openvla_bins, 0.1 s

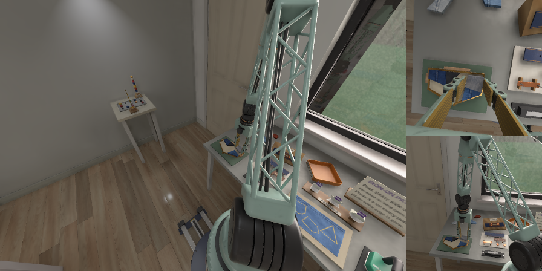R 270 87 997, 0 73 69, 57 57 -60, 54. Base. Camera 808, 0 -73 -68

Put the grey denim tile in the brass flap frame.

128 130 129 128 128 127 77 128 128 128
